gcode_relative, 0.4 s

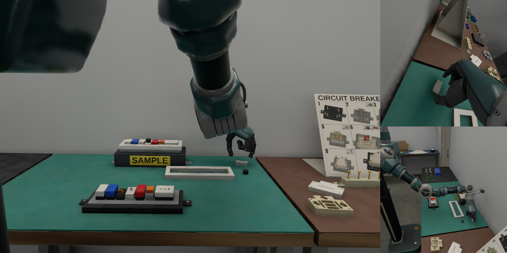R 655 -367 42, 16 -5 -99, -22 -98 1, 33, tips 15 14 125, 15 80 126, 6 44 74, -10 40 66, -21 40 60. Base. Camera -224 -176 309, 98 -1 -19, -1 -100 2

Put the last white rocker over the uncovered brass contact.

G91 G1 X0.0 Y0.0 Z0.0 A0.0 B0.0 C0.0 S32.7
